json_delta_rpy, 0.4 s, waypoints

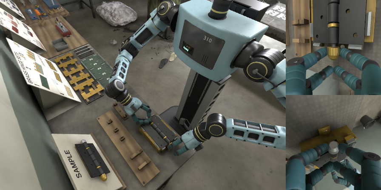R 397 23 880, -34 64 -69, -90 -1 43, 15, tips 18 -15 130, 19 16 130, -19 5 126, -19 -5 126. L 387 207 864, 52 -25 -82, -85 -2 -53, 18, tips 19 17 131, 19 -17 131, -19 -7 128, -19 8 128. Base. Camera 652 316 1565, -38 -49 -79, -79 61 1

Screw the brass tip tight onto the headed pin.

{"right": {"position": {"x": -6.5, "y": 0.0, "z": 0.8}, "rotation": {"roll": 0.4, "pitch": -22.2, "yaw": -0.1}, "grip": 0.00, "thumb": {"thumb_x": 0.1, "thumb_y": 22.0, "thumb_z": -10.8}, "index": {"index_x": 0.0, "index_y": -33.5, "index_z": -20.6}, "middle": {"middle_x": 0.0, "middle_y": -20.1, "middle_z": -13.4}, "ring": {"ring_x": 0.0, "ring_y": 20.6, "ring_z": -13.5}}, "left": {"position": {"x": -0.1, "y": 1.1, "z": -1.1}, "rotation": {"roll": -5.4, "pitch": 41.7, "yaw": -2.7}, "grip": 0.24, "thumb": {"thumb_x": 0.0, "thumb_y": 3.5, "thumb_z": -0.1}, "index": {"index_x": 0.0, "index_y": -5.0, "index_z": 0.0}, "middle": {"middle_x": 0.0, "middle_y": -10.7, "middle_z": 1.2}, "ring": {"ring_x": 0.0, "ring_y": 9.8, "ring_z": 1.2}}, "base": {"forward": 0.0, "left": 0.1, "turn_left": 0.0}}
